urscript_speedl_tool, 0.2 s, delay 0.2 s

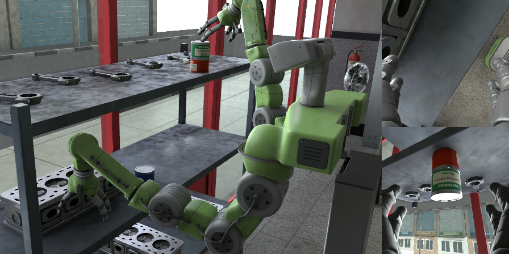R 109 145 1686, -40 70 58, -84 -2 -55, 124, tips 18 -70 147, 18 70 147, -18 70 147, -18 -70 147. L -319 664 1151, -9 97 24, 99 11 -7, 126, tips 18 74 147, 18 -74 147, -18 -74 147, -18 74 147. Camera 1861, 1 31 95, 100 -3 0

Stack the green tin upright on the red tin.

halt
